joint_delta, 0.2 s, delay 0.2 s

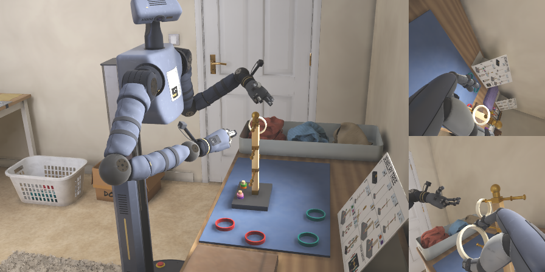R joints -1 58 -49 135 1 0 82, 305 -22 267, -4 89 -46, 84 28 47, 64, tips 15 9 125, 23 90 128, 5 87 125, -10 42 56, -22 42 51. L joints -9 33 29 123 97 -74 87, 429 258 378, 17 -97 15, -71 -2 71, 86, tips 15 4 124, 24 -97 126, 7 -98 125, -10 -40 66, -22 -39 60. Torso joints 819. Base. Camera 655 -1616 892, -24 91 -35, 97 24 -4

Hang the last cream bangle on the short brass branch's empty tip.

R445524637389593747573485t501544488i499489500m501473494r500501500l501500500 L501500499499499500500499t500500500i500499500m500500500r500500500l500500500 B500500500
